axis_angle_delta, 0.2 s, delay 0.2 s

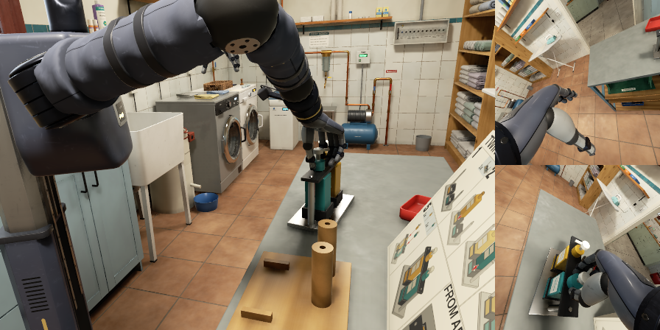R 564 -94 153, 0 0 -100, 84 54 0, 25, tips 13 27 124, 21 67 125, 4 67 125, -13 62 121, -28 64 109. L 418 446 346, 0 0 -100, -100 0 0, 96, tips 15 12 123, 21 -106 124, 4 -106 125, -13 -107 122, -28 -104 102. Base. Camera 250 -839 425, 18 93 -32, 98 -21 -5

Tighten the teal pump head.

right position: 0.3 0.1 0.0; rotation: 0.01 0.00 -1.00 45.0; gripper: 1.0; thumb: 0.4 1.1 -0.3; index: -0.1 -0.7 -0.2; middle: 0.0 -0.3 -0.1; ring: 0.0 0.0 0.0; little: 0.0 0.1 0.0
left position: 0.0 0.0 0.0
base: 0.0 0.0 0.0
